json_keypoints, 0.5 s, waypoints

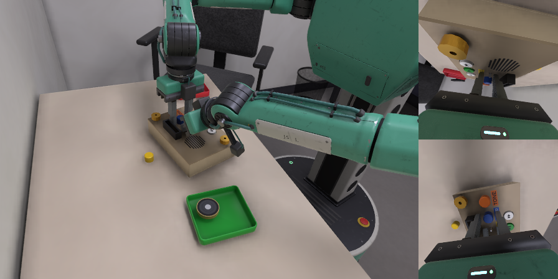R 594 -149 64, 1 0 -100, -100 -4 -1, 35. L 589 -108 62, 3 -72 -69, 100 4 1, 22. Base. Camera 902 397 506, -46 -62 -63, -83 56 6
{"right": {"points": [592.2, -149.5, 184.1, 621.2, -147.9, 64.5, 566.6, -150.0, 63.7]}, "left": {"points": [585.3, -20.6, 145.1, 609.8, -106.7, 62.6, 568.3, -108.3, 62.3]}, "base": [0.0, 0.0, 0.000]}

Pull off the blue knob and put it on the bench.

{"right": {"points": [593.5, -149.7, 188.0, 604.9, -148.7, 68.1, 584.9, -149.4, 67.9]}, "left": {"points": [585.1, -22.5, 130.3, 608.9, -106.0, 44.9, 567.4, -107.4, 44.8]}, "base": [0.0, 0.2, 0.000]}
